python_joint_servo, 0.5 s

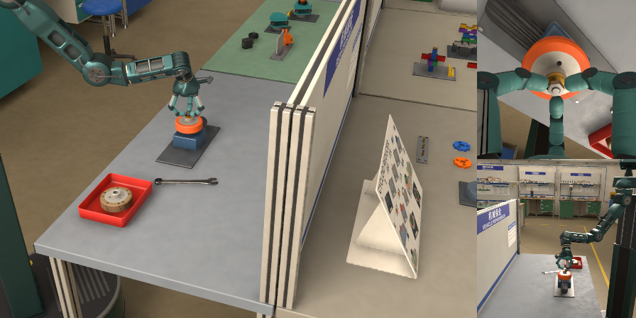R joints 21 33 67 39 -89 105, 573 -115 128, 3 -1 -100, -54 -84 -1, 23, tips 0 -20 136, 17 10 136, -17 10 136. Torso joints 829. Base. Camera -69 -1682 1059, 40 73 -55, 88 -47 2
arm.servo_j([0.364, 0.575, 1.174, 0.678, -1.547, 1.826])
arm.gripper.move(0.023)
arm.move_thumb(0.000, -0.020, 0.136)
arm.move_index(0.017, 0.010, 0.136)
arm.move_middle(-0.017, 0.010, 0.136)
torso.move(0.829)
base.move(0.000, 0.000, 0.000)

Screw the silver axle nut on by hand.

arm.servo_j([0.332, 0.899, 0.545, 0.521, -1.886, 0.862])
arm.gripper.move(0.014)
arm.move_thumb(0.000, -0.015, 0.137)
arm.move_index(0.013, 0.008, 0.137)
arm.move_middle(-0.014, 0.008, 0.137)
